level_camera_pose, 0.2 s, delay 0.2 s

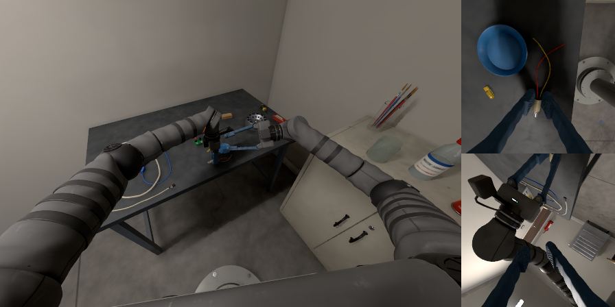R -5 403 438, -98 19 -7, 19 67 -72, 31. L -82 604 518, -1 100 0, 35 0 -94, 12. Camera 626, 0 73 68, 100 0 0
R499601359402519493519567428031 L480651380499600500535500406012

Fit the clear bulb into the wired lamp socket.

L479653379500600500534500406030
